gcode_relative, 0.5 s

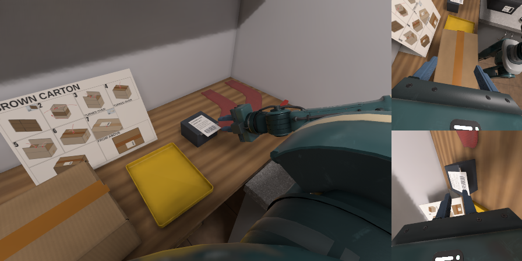R 406 -440 138, 84 4 -54, -54 -2 -84, 27. L 431 263 352, 1 -71 -70, -100 0 -1, 88. Base. Head -40 42. Camera 93 -53 545, 57 -47 -67, -64 -77 0

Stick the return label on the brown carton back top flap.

T1 G91 G1 X30.4 Y2.8 Z-51.0 A0.1 B-2.6 C-0.1 S27.2
